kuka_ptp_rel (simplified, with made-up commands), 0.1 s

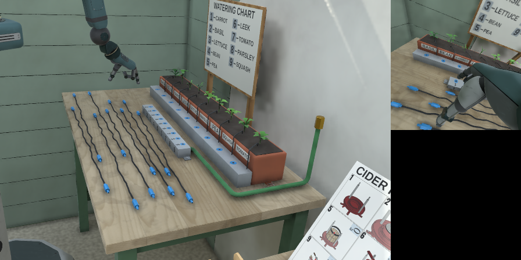R joints 21 54 116 -25 36, 555 -156 977, 19 31 -93, 64 -76 -12, 72, tips 15 -12 123, 15 105 124, 6 44 74. Torso joints 864. Base. Camera -662 -1162 1427, 81 43 -39, 49 -87 6

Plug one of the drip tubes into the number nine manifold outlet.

PTP_REL {A1 0.00, A2 0.42, A3 -0.19, A4 -0.24, A5 0.00}
GRIP(71.6)
SET_torso({t1 -7.8})
